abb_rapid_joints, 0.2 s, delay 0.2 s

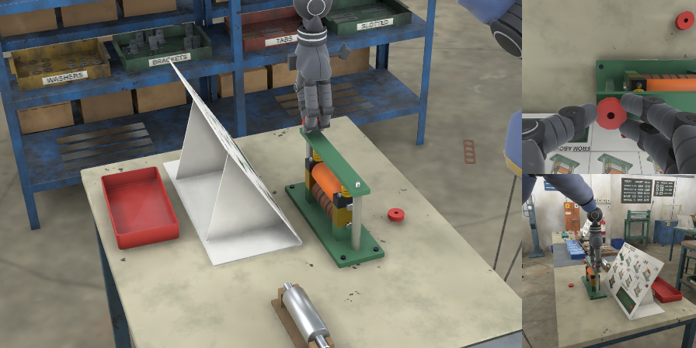R joints 145 45 -130 123 -73 30 82, 622 -293 191, 2 0 -100, 23 97 0, 23, tips 0 -24 176, 15 22 177, -15 22 177. Torso joints 518. Base. Camera 1438 1013 1034, -39 -75 -54, -87 48 -3
MoveAbsJ [144.5,45.2,-130.1,122.8,-72.9,30.0,82.4], vmax, fine, tool0;
g_MoveTo 23.5;
Set_thumb [0.0,-23.8,175.6];
Set_index [15.2,21.9,177.4];
Set_middle [-15.2,22.5,177.5];
Set_torso [517.8];
Set_base [0.0,0.0,0.0];

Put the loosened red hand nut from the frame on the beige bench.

MoveAbsJ [145.4,44.6,-131.0,123.1,-72.1,30.7,38.9], vmax, fine, tool0;
g_MoveTo 8.9;
Set_thumb [0.0,3.7,163.1];
Set_index [15.2,0.6,169.3];
Set_middle [-15.2,-0.5,168.6];
Set_torso [516.5];
Set_base [-0.1,0.1,0.0];
